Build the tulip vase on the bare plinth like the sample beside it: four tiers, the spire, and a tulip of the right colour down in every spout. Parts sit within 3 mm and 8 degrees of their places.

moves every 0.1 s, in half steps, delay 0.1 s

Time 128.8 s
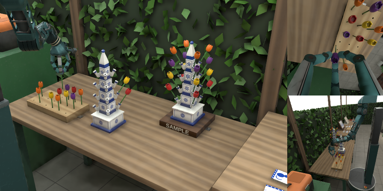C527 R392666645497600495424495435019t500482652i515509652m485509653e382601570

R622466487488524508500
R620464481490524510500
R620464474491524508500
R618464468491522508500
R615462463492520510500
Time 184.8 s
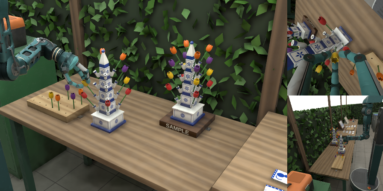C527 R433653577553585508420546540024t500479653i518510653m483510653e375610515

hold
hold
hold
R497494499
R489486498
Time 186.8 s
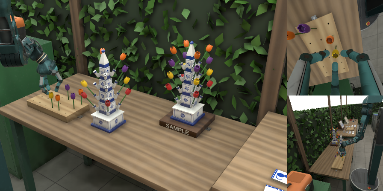C527 R382678608501600499401500489036t500474653i522513653m477513653e374608541

R502526499
R503512501
hold
hold
R500500500
hold
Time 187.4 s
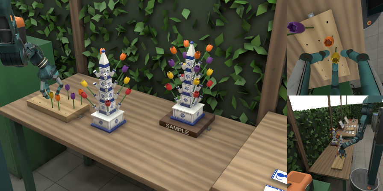C527 R383683608500600500401500489036t500474653i522513653m477513653e373607543

hold
Rt500505500i495497500m505497500
hold
Rt500505500m505497500
Rt500505500i495497500m505497500
Rt500505500i495497500m505497500
Rt500505500i495497500m505497500
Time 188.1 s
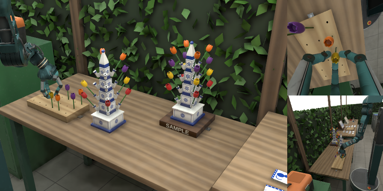C527 R383683608500600500401500489024t500480653i517510653m483510653e373607543

Rt500502499i497498498m503498498
Rt500505497i493496496m508496495
Rt500508495i489494493m511493493
Rt500509496i489493494m512493494
R500492500
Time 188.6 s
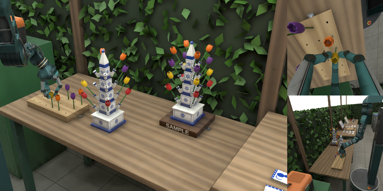C527 R383683608500600500401500489019t500482652i515509652m485509652e373607543

R500482500
R500462500
R502438499498502501500
R515416497501510504500
R537400494500522510500
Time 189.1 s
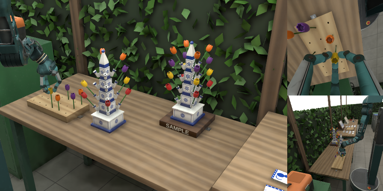C527 R383675608500600500401500489019t500482652i515509652m485509653e374608541

R558394492504534517500
R574394491513542523500
R586404485521544527500
R597414476526542528500
R602428465527536523500
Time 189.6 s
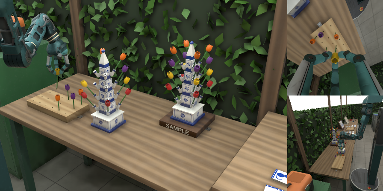C527 R398648606485598512403483519018t500482652i515509652m485509653e380608540

R605440451526528516500
R603452438521522513500
R599462426516520509500
R595472416511518505500
R590480408507514503500
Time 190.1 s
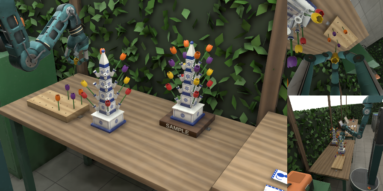C527 R425633593475589537415462536018t500482652i515509652m485509653e388608534

R583488401504514499500
R577494395503514498500
R570504393501514497500
R569514391499518496500
R564526406500520493500
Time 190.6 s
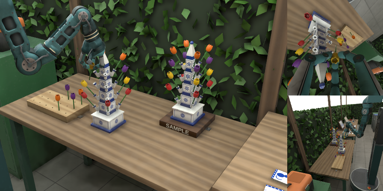C527 R446630566480587545421459545018t500482652i515509652m485509653e393608527

R557540428500520490500
R546546457500518490500
R530544484500514490500
R517536503500510493500
R504522509
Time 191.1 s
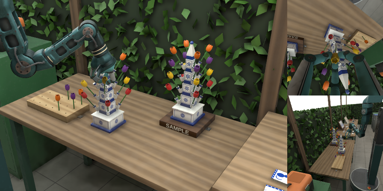C527 R461639550494587549426463556018t500482652i515509652m485509653e391609523

R500512507
hold
hold
hold
R498500501
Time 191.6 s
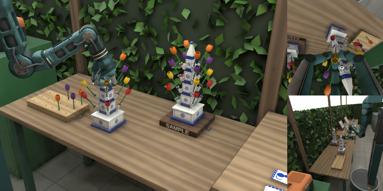C527 R461642551496587549427465558018t500482652i515509652m485509653e390609523

hold
hold
hold
R499508506499500498500
R496518512
R495526518
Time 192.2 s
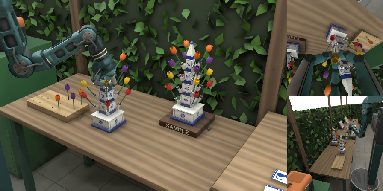C527 R461643552496588548426465558018t500482652i515509652m485509653e389609523

R496530519
R498532518
R497530517
R496524512
R498516508
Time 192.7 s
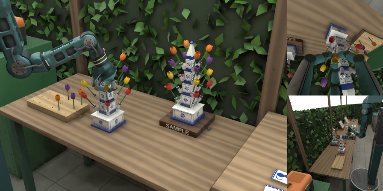C527 R460651556497588548426465558018t500482652i515509652m485509653e387610523

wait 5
Rt500504498i495497497m506496497
Rt500501500i499500500m501500500
Rt500499500i501500500m499500500
Rt500498500i501501500m499501500
Rt500498500i502501500m498501500
Rt500497500i502501500m498501500
